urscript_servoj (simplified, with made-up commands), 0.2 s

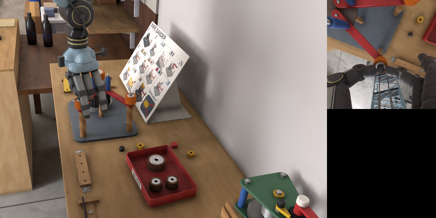R joints -12 17 -28 132 13 34 84, 504 -106 1008, 0 -1 -100, -34 -94 1, 17, tips 0 -23 158, 30 95 176, 0 17 160, -30 95 176. Torso joints 538. Camera -220 -833 1572, 75 43 -51, 53 -84 7
servoj([-0.2119, 0.2917, -0.4921, 2.3089, 0.2331, 0.5861, 1.4580])
rq_move(226)
set_thumb([0.000, -0.023, 0.158])
set_index([0.030, 0.095, 0.176])
set_middle([0.000, 0.017, 0.160])
set_ring([-0.030, 0.095, 0.176])
set_torso([0.538])

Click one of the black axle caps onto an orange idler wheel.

servoj([-0.2345, 0.2448, -0.5267, 2.2873, 0.1889, 0.6505, 1.5117])
rq_move(190)
set_thumb([0.000, -0.035, 0.159])
set_index([0.030, 0.115, 0.165])
set_middle([0.000, 0.030, 0.160])
set_ring([-0.030, 0.112, 0.167])
